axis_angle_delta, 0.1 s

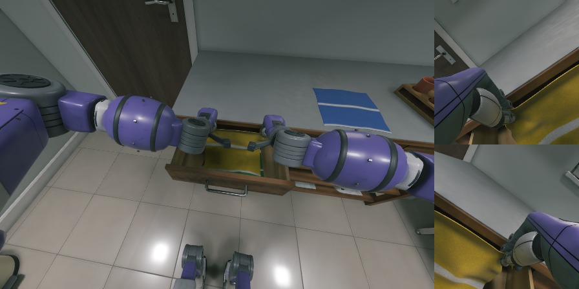R 536 -116 794, 31 0 -95, 95 -1 31, 0, tips 12 45 125, 23 50 126, 3 51 127, -13 47 122. L 537 80 796, 31 0 -95, -95 1 -31, 0, tips 17 -41 125, 22 -50 126, 6 -46 125, -13 -47 122. Base. Head 8 56. Camera 177 10 1225, 55 8 -83, 14 -99 0

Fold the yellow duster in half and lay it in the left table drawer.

right position: 0.2 -0.1 -0.2; rotation: -0.15 -0.99 0.00 0.8; thumb: 0.7 3.5 -1.8; index: -0.4 -2.2 -1.1; middle: 0.2 -1.3 -0.7; ring: 0.0 0.0 0.0
left position: 0.2 0.0 -0.3; rotation: -0.18 -0.98 0.01 0.8; thumb: 0.3 -3.2 -1.6; index: -0.3 2.2 -1.0; middle: -0.1 0.9 -0.5; ring: 0.0 -0.1 0.0
head: -0.1 -0.1
